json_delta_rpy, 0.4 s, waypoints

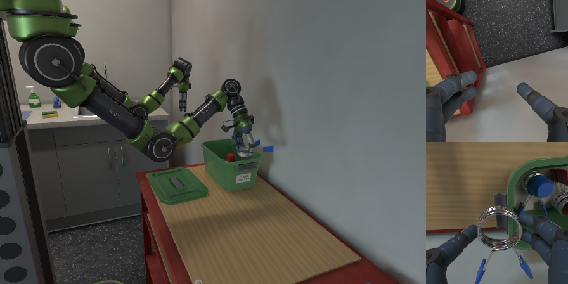R 693 -133 212, 20 3 -98, -6 100 2, 50, tips 0 -32 145, 12 36 147, -12 35 147. L 627 461 259, 0 -1 -100, 36 93 -1, 54, tips 0 36 146, 12 -35 147, -12 -35 147. Base. Camera 173 -1007 598, 38 86 -33, 92 -39 3

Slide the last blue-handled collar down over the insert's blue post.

{"right": {"position": {"x": -0.2, "y": -1.0, "z": 0.4}, "rotation": {"roll": 0.1, "pitch": -0.1, "yaw": 0.0}, "grip": 0.28, "thumb": {"thumb_x": 0.0, "thumb_y": 23.3, "thumb_z": -6.7}, "index": {"index_x": 0.0, "index_y": -21.9, "index_z": -4.9}, "middle": {"middle_x": 0.0, "middle_y": -22.8, "middle_z": -5.2}}, "left": {"position": {"x": -0.1, "y": -1.0, "z": 0.6}, "grip": 0.43, "thumb": {"thumb_x": 0.0, "thumb_y": -0.1, "thumb_z": 0.0}, "index": {"index_x": 0.0, "index_y": -0.5, "index_z": 0.1}, "middle": {"middle_x": 0.0, "middle_y": -0.8, "middle_z": 0.0}}, "base": {"forward": -8.2, "left": 81.7, "turn_left": 0.0}}
